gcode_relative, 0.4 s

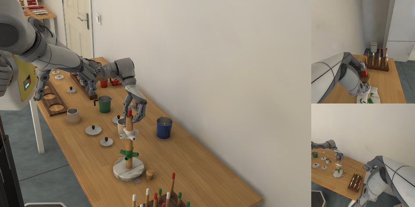R 362 -464 689, -11 24 -96, 90 43 0, 104, tips 9 -10 133, 25 112 135, 7 113 135, -11 113 131. L 533 -20 302, -27 -37 -89, -86 51 5, 24, tips 15 -27 134, 26 -67 135, 7 -68 135, -11 -47 61. Base. Camera 519 -1132 1059, 9 85 -52, 100 -7 6

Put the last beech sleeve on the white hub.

T2 G91 G1 X0.0 Y0.0 Z0.0 A0.0 B0.0 C0.0 S25.7
T2 M100 (thumb) 3.9 14.4 2.9
T2 M100 (index) 1.7 -9.1 2.4
T2 M100 (middle) 0.3 -5.0 1.4
